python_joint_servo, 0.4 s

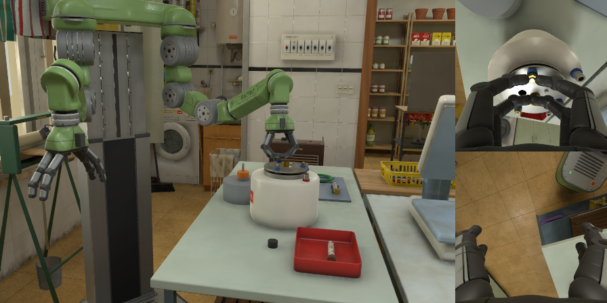R joints 23 0 77 37 62 -150 -73, 511 -380 207, 0 -1 -100, -38 92 -1, 126, tips 19 -86 139, 18 86 140, -18 86 139, -18 -86 139. L joints 15 -2 61 60 131 145 -10, 551 287 189, 17 -10 -98, 52 86 1, 8, tips 18 13 130, 18 -11 131, -18 -6 129, -18 6 129. Torso joints 754. Base. Camera 1479 -674 503, -76 61 -21, 62 78 1
right.servo_j([0.396, -0.005, 1.342, 0.654, 1.079, -2.626, -1.275])
right.gripper.move(0.126)
right.move_thumb(0.019, -0.086, 0.139)
right.move_index(0.018, 0.086, 0.140)
right.move_middle(-0.018, 0.086, 0.139)
right.move_ring(-0.018, -0.086, 0.139)
left.servo_j([0.262, -0.028, 1.060, 1.054, 2.284, 2.527, -0.174])
left.gripper.move(0.008)
left.move_thumb(0.018, 0.013, 0.130)
left.move_index(0.018, -0.011, 0.131)
left.move_middle(-0.018, -0.006, 0.129)
left.move_ring(-0.018, 0.006, 0.129)
torso.move(0.754)
base.move(0.000, 0.000, 0.000)

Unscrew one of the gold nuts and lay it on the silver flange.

right.servo_j([0.396, -0.008, 1.345, 0.653, 1.080, -2.628, -1.274])
right.move_index(0.018, 0.086, 0.139)
left.servo_j([0.203, 0.016, 0.904, 1.227, 2.070, 2.558, 0.701])
left.gripper.move(0.000)
left.move_thumb(0.018, 0.010, 0.128)
left.move_index(0.018, -0.003, 0.126)
left.move_middle(-0.018, -0.001, 0.127)
left.move_ring(-0.018, 0.002, 0.127)
